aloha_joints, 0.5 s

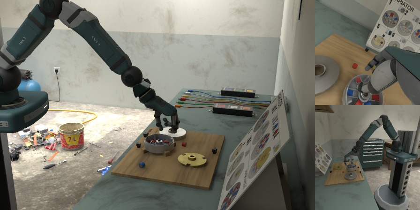R joints 2 34 104 3 22, 672 2 907, 8 22 -97, 94 -34 0, 23, tips 15 19 124, 15 72 125, 7 44 74. Torso joints 601. Base. Camera 773 -1189 1382, -11 95 -31, 99 12 0
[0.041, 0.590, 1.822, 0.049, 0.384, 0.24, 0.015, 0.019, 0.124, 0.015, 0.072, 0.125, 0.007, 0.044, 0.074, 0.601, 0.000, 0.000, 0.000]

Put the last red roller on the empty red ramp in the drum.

[0.038, 0.627, 1.765, 0.072, 0.365, 0.10, 0.015, 0.029, 0.125, 0.015, 0.063, 0.126, 0.006, 0.044, 0.074, 0.601, 0.000, 0.000, 0.001]
